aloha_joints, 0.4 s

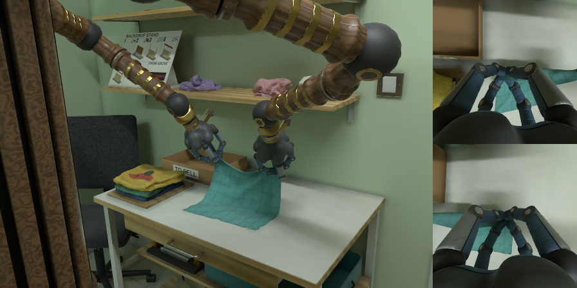R joints 45 72 -120 103 28 -50 -137, 729 -140 160, 53 15 -83, -57 -66 -49, 5, tips 0 -13 174, 10 -3 172, 1 11 173, -9 2 173. L joints 38 81 -129 102 27 -44 -121, 729 132 159, 53 -16 -83, 57 -66 49, 2, tips 0 11 176, 10 2 174, 1 -10 175, -10 -1 175. Torso joints 522. Base. Camera -357 -725 617, 76 59 -28, 61 -79 -4
[0.655, 1.418, -2.251, 1.787, 0.467, -0.771, -2.119, 0.01, 0.000, 0.011, 0.176, 0.010, 0.002, 0.174, 0.001, -0.010, 0.175, -0.010, -0.001, 0.175, 0.786, 1.253, -2.103, 1.791, 0.487, -0.874, -2.387, 0.03, 0.000, -0.013, 0.174, 0.010, -0.003, 0.172, 0.001, 0.011, 0.173, -0.009, 0.002, 0.173, 0.522, 0.000, 0.000, 0.000]

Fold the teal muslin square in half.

[0.676, 1.336, -2.242, 1.736, 0.292, -0.782, -2.079, 0.00, 0.000, -0.006, 0.164, -0.015, 0.000, 0.157, 0.000, 0.015, 0.157, 0.015, 0.000, 0.156, 0.802, 1.184, -2.109, 1.739, 0.316, -0.834, -2.353, 0.00, 0.000, 0.001, 0.165, -0.010, 0.000, 0.158, 0.000, -0.009, 0.158, 0.010, 0.000, 0.158, 0.523, 0.000, 0.000, 0.000]
